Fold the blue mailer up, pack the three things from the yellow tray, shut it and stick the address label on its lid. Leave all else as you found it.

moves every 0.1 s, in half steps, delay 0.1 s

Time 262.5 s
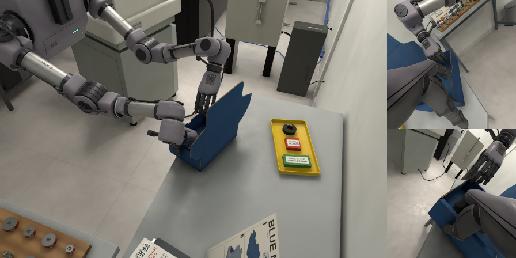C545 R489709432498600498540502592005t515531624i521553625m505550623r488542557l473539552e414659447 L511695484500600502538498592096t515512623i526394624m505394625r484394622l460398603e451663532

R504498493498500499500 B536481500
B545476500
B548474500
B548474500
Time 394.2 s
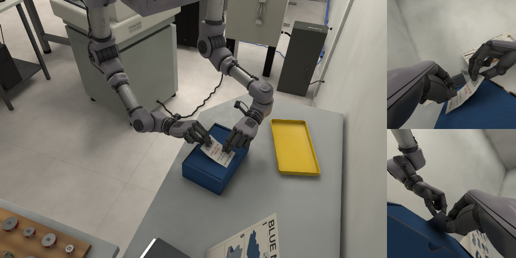C545 R512690425574547452540412475000t515541624i521550624m505551625r488543555l472540551e417641493 L529693419448571453526566571000t517453623i521441626m505451625r488459560l473462555e518648518

L502514501i500502500
hold
L500500500
hold
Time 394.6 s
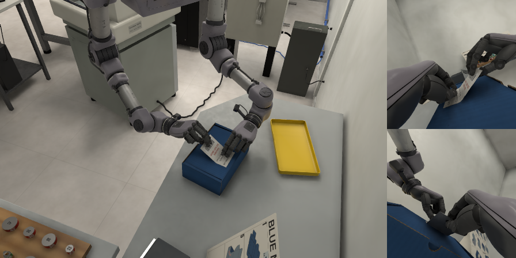C545 R513690425574547452540412475000t515541624i521550624m505551625r488543555l472540551e417641493 L529696419448571453526566571000t517454623i521442626m505451625r488459560l473462555e519648517

hold
hold
hold
L498500499
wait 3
L500502500
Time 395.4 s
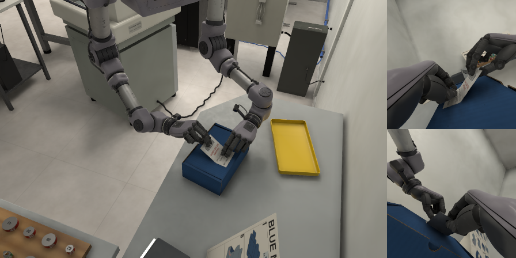C545 R513690425574547452540412475000t515541624i521550624m505551625r488543555l472540551e417641493 L529696418448572453526566571000t517454623i521442626m505451625r488459560l473462555e519648517

L500504500
L500506500
L500508500
hold
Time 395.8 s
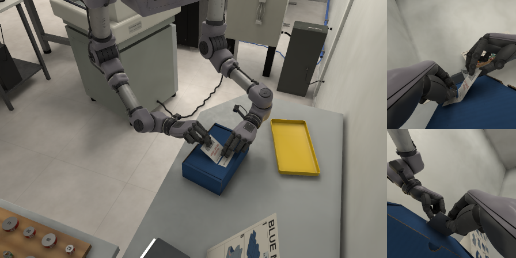C545 R513690425574547452540412475000t515541624i521550624m505551625r488543555l472540551e417641492 L529697418448571453526566571000t517454623i521442626m505451625r488459560l473462555e519648517

hold
Rt502512496i499491496m500496498
Rt500499500i500499500m500499500 L500508500
Ri500501500m500501500
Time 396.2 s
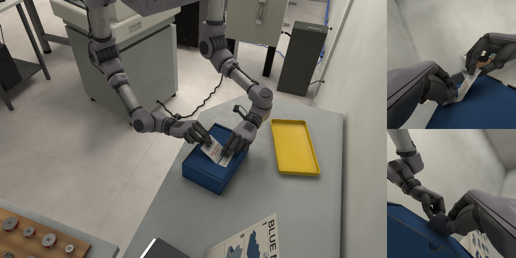C545 R513690425574547452540412475000t515540624i521550624m505551625r488543555l472540551e417641492 L529697418448571452526566570000t517454623i521442626m505450625r489459560l473462555e519648517

Rt500499500 Lm500501500
Ri500501500m500502500 L500506500
Rt500499500i500501500
Rt500495500i501505500m500505500 Lm500501500
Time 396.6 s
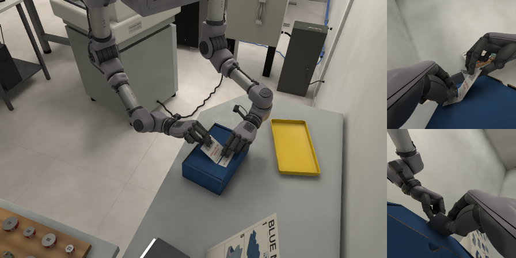C545 R513690425574547452540412475000t514539624i521552625m505553625r488543555l472540551e417641493 L529697418448571452526566570000t517454623i521442626m505450625r489459560l473462555e519648517

Rt500490500i501510500m500509500r500498505l500498504
Rt501486500i501513501m500512500r500499505l501498505
Rt501487499r500499505l501498506
Rt501490499r500499505l500499504
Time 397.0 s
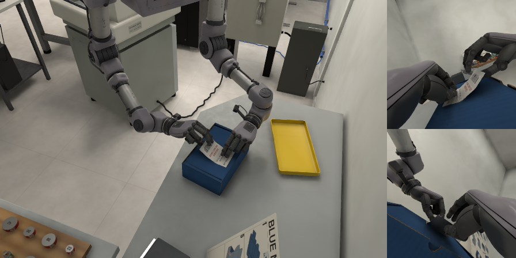C545 R512690425574547452540412475020t514527624i522563625m505563625r488542560l473538555e417641493 L529697418448571452526566570000t517454623i521442626m505450625r488459560l473462555e519648517

Rr500499505l500500503
Rt501498500i500501500r500499504l500500502
Rt501501500
Rt501503501
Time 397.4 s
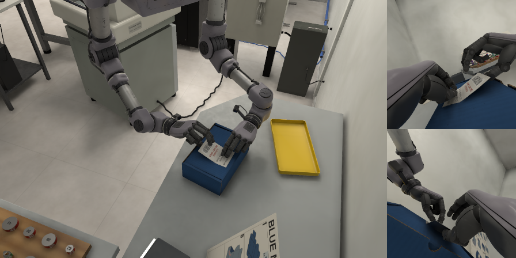C545 R513690425574547452540412475031t515520623i522566626m505566625r489540565l473538559e417641492 L529697418448571452526566571000t517454623i521442626m505450625r489459560l473462555e519648517

Rt501504501
R494500503t501504501r500500501
R486504508t501504500
R481506515t501504500 Lm500501500
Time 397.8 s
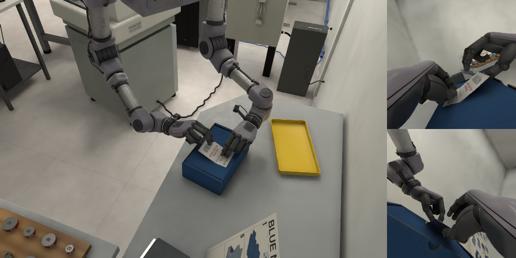C545 R512690425574547452539412475028t515523625i522566625m505566625r489540566l473538559e417641493 L529697418448571452526566571000t517454623i521442626m505450625r488459560l473462555e519648517

R474506518 L499508502m500501500
R474504518t500503500
R474502518 Lm500502499
R473500517t499502499
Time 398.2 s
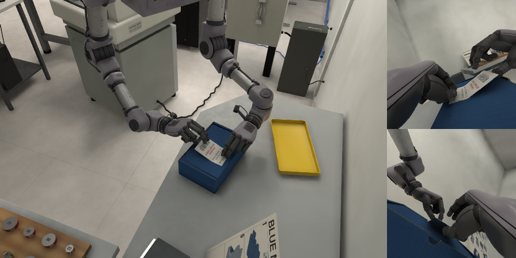C545 R508691428574547452539412475025t516526625i522566626m505566625r489540566l473538559e414640493 L529697418448571452526566570000t517454623i521442626m505448626r488459560l473462555e520648517

R475496516t499501499
R483492511504496502500t499500499 L499508502m500502499
R486492508507494508500
R492492502511490513500t500499500
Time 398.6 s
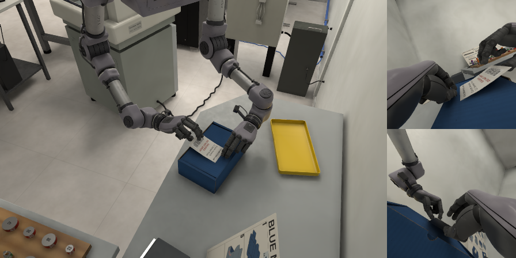C545 R503690431574549455541413474023t515528624i522566625m505566625r489540566l473538559e409637496 L529697418448571452526566570000t516454623i521442626m505447626r488459560l473462555e520648517

R499492497517486519500
R504490493520484522500t500499501
R502490492519486524500 Lm500501500
R502492492517486523500
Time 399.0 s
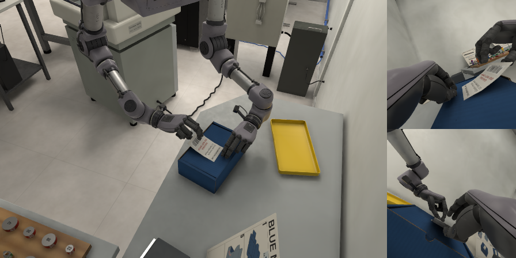C545 R503689431570564470557424469024t515527624i522566626m505566625r489540566l473538559e407634500 L529697418448571452526566570000t516454623i521442626m505447626r488459560l473462555e520648517

R502492492519486524500 L499508502
R502494492518488521500
R499498497511494513500
R498500499503498506500 Lm500501500
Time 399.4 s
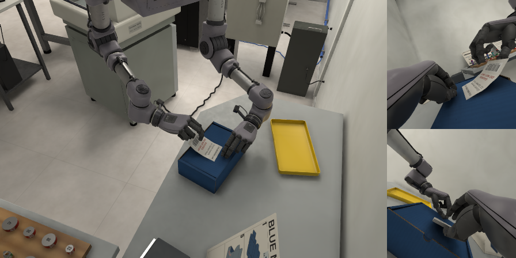C545 R503688430562577485570438466025t515527625i522566626m505566625r489540566l473538559e415634505 L529697418448571452526566570000t516453623i521442626m505447626r488459560l473462555e520648517

hold
Rt500500499
L499502502
R500502500499502497500 L499488506
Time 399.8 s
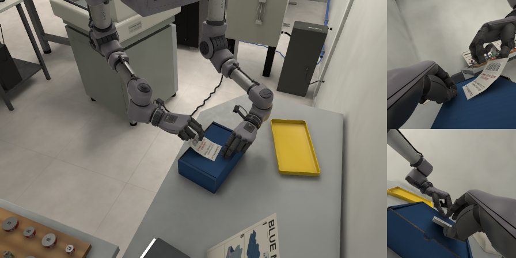C545 R502688430560578486572439466024t515527624i522566626m505566625r489540566l473538559e416634506 L529697418448571452526566570000t516453623i521442626m505447626r488459560l473462555e520648517

R503502499497504496500 L500474512
R505502498497506494500 L505472521502502501500
R508502498498506492500 L506482519
R504502497499504497500t500500501 L503494511
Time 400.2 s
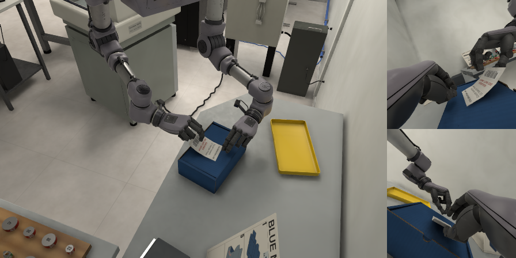C545 R503688429563576483568436465025t515527624i522566626m505566625r489540566l473538559e416634506 L530693422448572454526565571000t516454623i521442626m505448626r489459560l473462555e518648520

hold
L500500500
L500500500
L500498500
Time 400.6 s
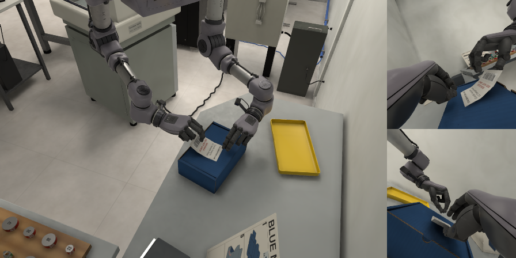C545 R504689429563576482567435464025t515527625i522566626m505566625r489540566l473538559e416634506 L530692423448572454526565571000t516454623i521442626m505448626r489459560l473462555e518648521

R503500499499502497500 L502490508
R507502499497506494500 L504482514498502499500
R513504498496508491500 L503486511
R517506493496510491500
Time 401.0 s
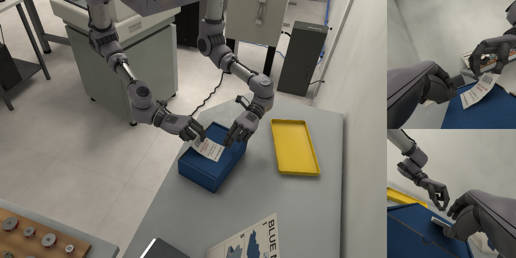C545 R505689429565573479564433463025t515527625i522566626m505566625r489540566l473538559e416634505 L530690424448572454527566570000t516454623i521442626m505448626r488459560l473462555e518649523

R520506488496510491500 L500498500499500502500
R519506490498508492500
R511504492498506495500t501500499
hold
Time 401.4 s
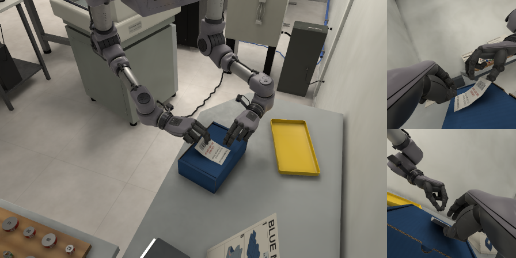C545 R509690427568568472557428461025t515527625i522566626m505566625r489540566l473538559e418636503 L530689425447571453527566570000t516454623i521442626m505448626r488459560l473462555e518649524

hold
R499500502t500499500
hold
hold
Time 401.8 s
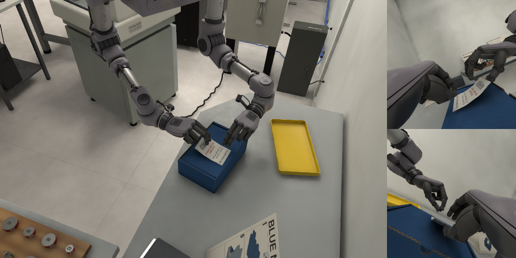C545 R509690426568568472556427461024t516527624i522566626m505566625r489540566l473538559e418636503 L530689425447571453527566570000t516454623i521442626m505448626r488459560l473462555e518649524

hold
Rt499500500 L488506493
L475510487500502500500
L468512483
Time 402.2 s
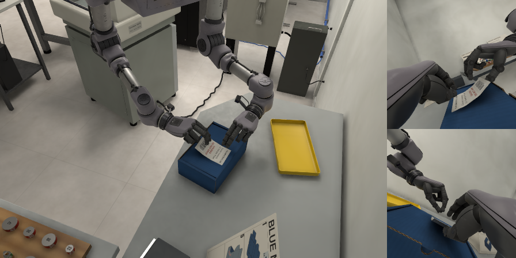C545 R509690427568568472556427461025t515526624i522566626m505566625r489540566l473538559e418636503 L529690424447571453527566570000t516454623i521442626m505448626r489459560l473462555e517648523

Rt500500501 L472512485
L482516490
L493518496
L498520499
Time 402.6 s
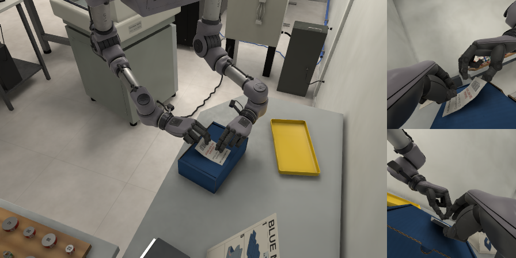C545 R509690426568568472557427461025t515526625i522566626m505566625r489540566l473538559e418636503 L524693421447571454527566570000t516454623i521442626m505448626r488459560l473462555e514648519

L500520500
L500512500
L500504500
hold
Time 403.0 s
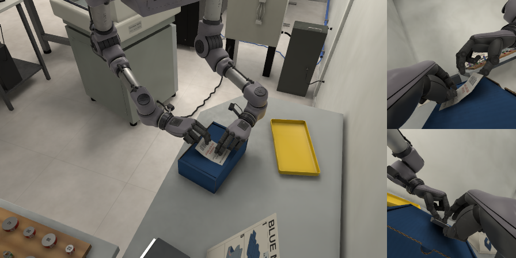C545 R509690426568568472556427461025t515526625i522566626m505566625r489540566l473538559e418636503 L523696421447571454527566570000t516454623i521442626m505448626r488459560l473462555e515648519

Rt500501499
hold
L500504500500502500500
L500508500
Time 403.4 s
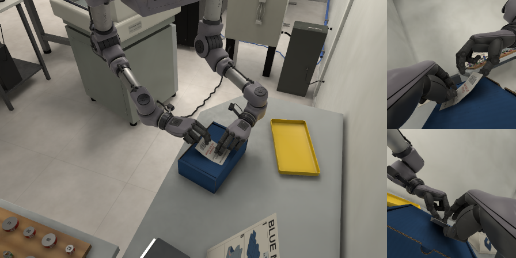C545 R509690426568568472556427461024t515527624i522566626m505566625r489540566l473538559e418636503 L523696421447571454528566570000t516454623i521442626m505448626r488459560l473462555e515648519

L501508498
L500508500
Rt500499500
R500500500 L499508502
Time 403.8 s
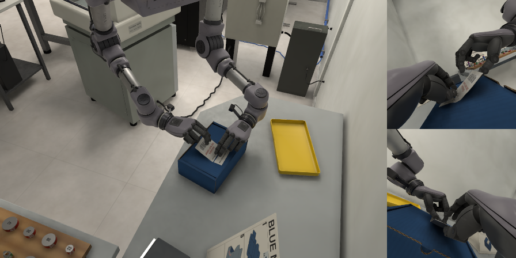C545 R509690426568568472556427461024t515527624i522566626m505566625r489540566l473538559e418636503 L524697421446571454528567569000t516453623i521442626m505447626r488459560l473462555e516648518

hold
hold
R497500501t501500501
R494502503 L500510500t499501500
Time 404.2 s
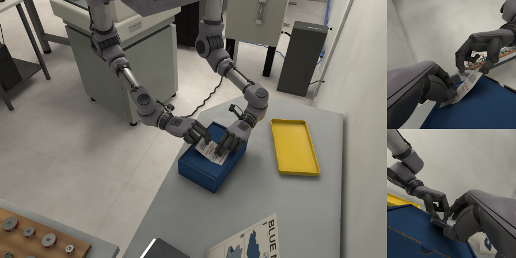C545 R509690426568568472556427461025t515526624i522566626m505566625r489540566l473538559e418636503 L524697421446571454528567569000t516453623i521442626m505447626r488459560l473462555e516648518

R492504507
R489504508
R489502508t500501500
R491502504
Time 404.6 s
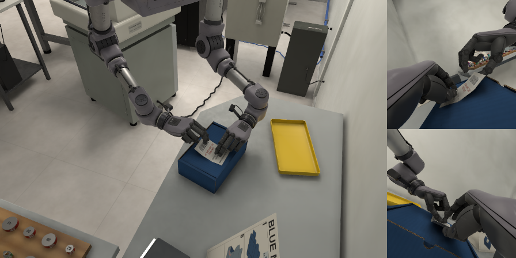C545 R507691428568568472557427461025t516526625i522566626m505566625r489540566l473538559e416635503 L524697421446570454528567569000t516453623i521442626m505446626r489459560l473462555e516648518

R491502504 L499508502
R490502506
R491500509
R492500507
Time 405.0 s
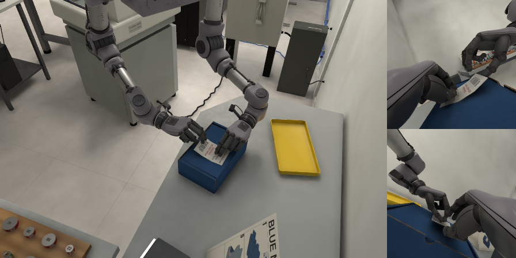C545 R505691429568568472557427461024t515527625i522566626m505566625r489540566l473538559e413635503 L524697421446570454528567569000t516453623i521442626m505446626r488459560l473462555e516648518

R492500507
R494500503
hold
hold
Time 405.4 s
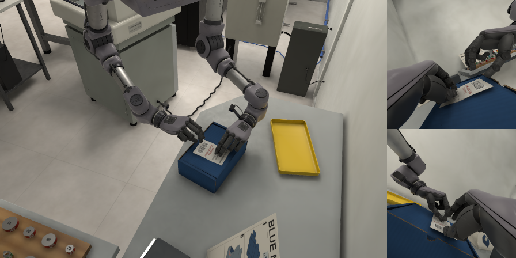C545 R504691430568568472556427461024t515527625i522566626m505566625r489540566l473538559e412634503 L524697421446570454528567569000t516453623i521442626m505446626r489459560l473462555e516648518

hold
R502500496501486503500t500505500i500496500m500497500
R503498490502474505500t500507500i499494500m500495500
R508496481503474506500m500495500
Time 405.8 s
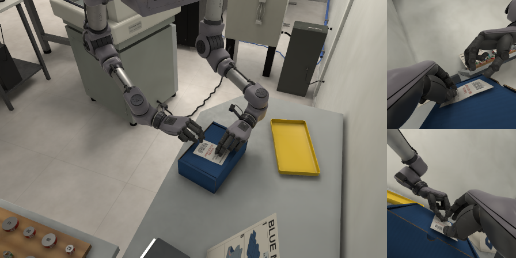C545 R504691430569569477560428465020t515529625i522564626m505565625r489540566l473538559e411635502 L524697421446571454528567569000t516453623i521442626m505446626r488459560l473462555e516648518

R517496477503480506500t500506500i499494500m500495500
R530496471501488503500t500506500i499494500m500495500
R538498468t500506500i499494500m500495500
R533510473t500506499i499493499m500495500
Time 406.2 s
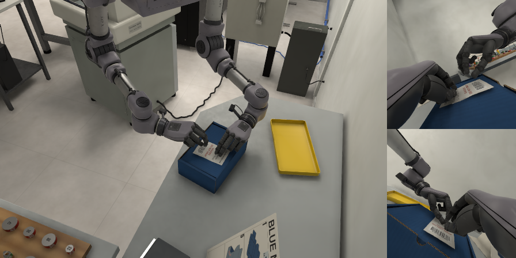C545 R509690425569571487566431472006t515537625i521557626m505558625r489540566l473538559e414639495 L524697421446571454528567569000t516453623i521442626m505446626r488459560l473462555e516648518

R523522483t500505499m500495500
R511526492m500495500
R502522496t500504499m500499499 L497510501
R498512499t501514495i499493498m500496497r500500498l500500498
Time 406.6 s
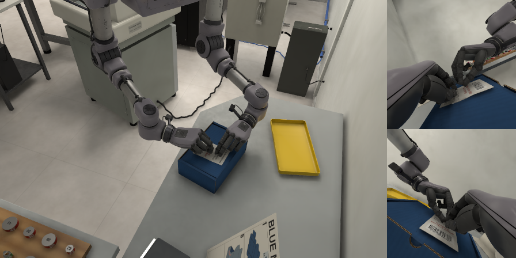C545 R514695421569571487566431472000t515541625i521553625m505552625r489540566l473538559e420642490 L524697421446571454528567569000t516453623i521442626m505446626r488459560l473462555e516648518

Rt503523490i499488495m500492495r500500497
Rt502515494i499491496m500495497r500500497l500500497
Rt501505498i500496498m500499500r500500497
Rt501501499i500498499m500502501r500500497l500500498
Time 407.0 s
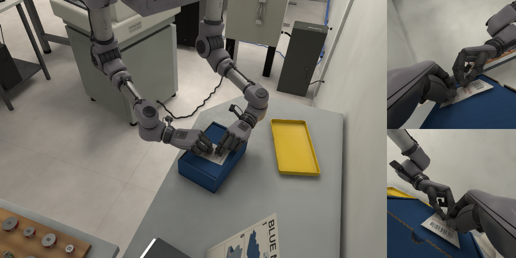C545 R513696421569571486566431472000t515545623i521553625m505551623r489540563l473538557e420643489 L524697421446570454528567569000t516453623i521442626m505446626r488459560l473462555e516648518

Rr500500497l500500498
R498502499t500502499
R498504499r500501499l500501499
R500506500
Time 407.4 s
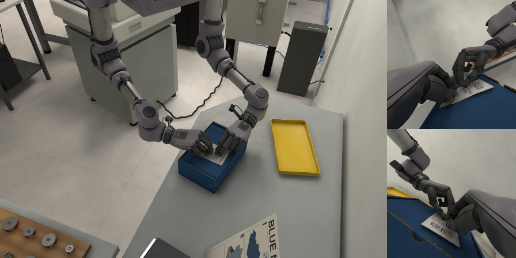C545 R513696421569571486566431472000t515543623i521553625m505552624r489540560l473538555e420643489 L524697421446570454528567569000t516453623i521442626m505446626r488459560l473462555e516648518

R500506500
R496508503m500499500
R489506508t501511496i499492498m500495498r500500501
R483506511t503520490i499487494m500490494r500500499
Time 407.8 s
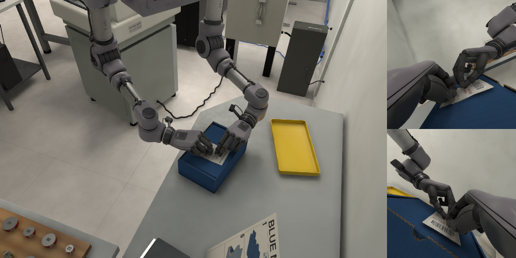C545 R513697421569571486566430472000t515545623i521554626m505553625r488541560l473539554e419643489 L524697421446570454528567569000t516453623i521442626m505446626r488459560l473462555e516648518

R479504514t504524487i499484493m500488493r500501498l500501498
R479504514t502515493i499488495m500492496
R478504515t501506497i499493498m500497499r500501497l500501498
R479504514t501499500i500496499m500499500l500501498
